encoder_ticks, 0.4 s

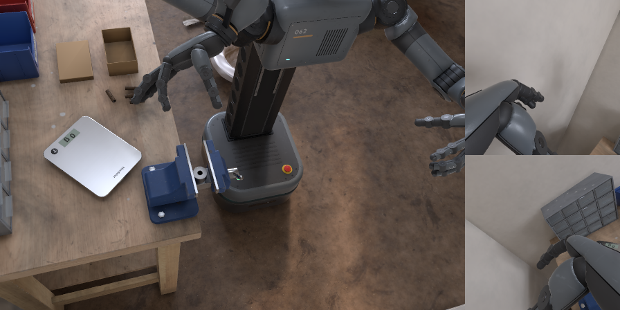R joints 64 125 -23 109 -103 96 -33, 448 -468 1326, 89 -20 -41, -33 -90 -30, 96, tips 17 -13 122, 26 77 126, 6 145 107, -22 145 97. L joints 54 44 -12 88 -77 61 -151, 573 33 1243, -19 -88 -43, -91 32 -26, 96, tips 17 13 122, 29 -106 124, 6 -107 125, -18 -107 121. Torso joints 581. Camera 883 -583 1950, -44 24 -87, 26 96 13
2780,3475,1790,3283,871,3142,1672,96,17,-13,122,26,77,126,6,145,107,-22,145,97,2667,2552,1910,3046,1171,2743,331,96,17,13,122,29,-106,124,6,-107,125,-18,-107,121,581

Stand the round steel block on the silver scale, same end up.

2784,3476,1785,3284,871,3141,1672,96,17,-13,122,26,74,125,6,148,104,-22,147,93,2666,2552,1910,3047,1170,2743,331,96,17,13,122,29,-106,124,6,-107,125,-18,-107,121,613
